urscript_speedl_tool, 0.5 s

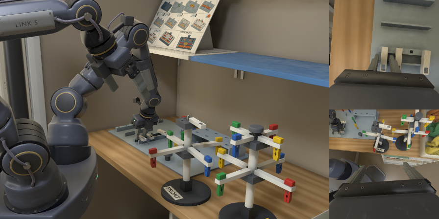R -86 192 840, 38 83 40, 72 0 -69, 110. L -102 555 1494, -24 91 33, 81 0 59, 30. Base. Camera 597, 0 28 96, 100 -2 0

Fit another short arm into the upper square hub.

speedl(in_tool([0.000, 0.000, 0.000, 0.00, 0.00, 0.00]), a=5) # right
rq_move(0) # right
speedl(in_tool([0.000, 0.000, 0.002, 0.01, 0.01, 0.00]), a=5) # left
rq_move(234) # left
set_base([0.000, 0.000, 0.000])
